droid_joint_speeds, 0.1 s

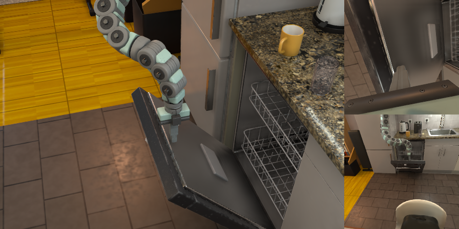R joints -73 -5 26 26 48 -27 43, 324 222 643, 4 3 -100, -65 76 -1, 0. Torso joints 336. Base. Camera 1392 694 1811, -68 -30 -67, -41 91 0

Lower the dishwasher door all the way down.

[-0.40, -0.03, -0.10, -0.19, -0.40, 0.14, -0.12, 1.00, 0.000, 0.000, 0.000, 0.00]
